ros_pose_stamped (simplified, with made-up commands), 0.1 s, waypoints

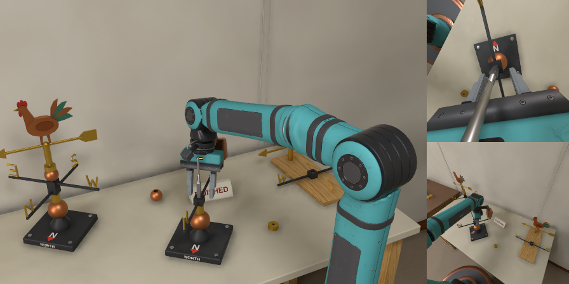R 538 -15 165, -11 17 -98, 84 55 0, 50. Camera -389 770 992, 65 -59 -48, -67 -74 -1
pose: {position: {x: 0.5375, y: -0.0150, z: 0.1651}, orientation: {x: -0.474, y: -0.875, z: -0.048, w: 0.091}}
gripper: {position: 0.0504}

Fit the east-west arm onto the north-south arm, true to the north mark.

pose: {position: {x: 0.5315, y: -0.0365, z: 0.1851}, orientation: {x: -0.473, y: -0.876, z: -0.048, w: 0.086}}
